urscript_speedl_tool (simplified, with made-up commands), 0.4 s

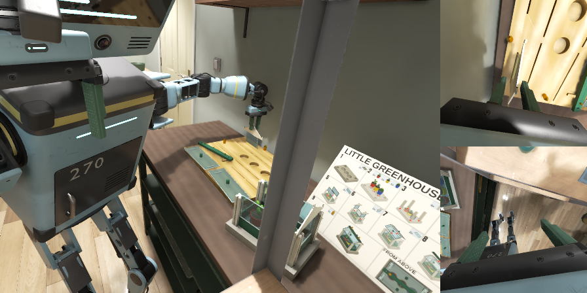R -189 134 251, 0 100 0, -50 0 -86, 110. L 218 473 1218, 0 100 0, -87 0 -49, 30. Base. Camera 600, 3 44 90, 100 -7 0

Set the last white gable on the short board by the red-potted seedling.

right: speedl(in_tool([0.000, 0.000, 0.000, 0.00, 0.00, 0.00]), a=5)
right: rq_move(0)
left: speedl(in_tool([0.000, 0.000, 0.001, 0.00, 0.00, 0.00]), a=5)
left: rq_move(254)
set_base([0.000, 0.000, 0.000])
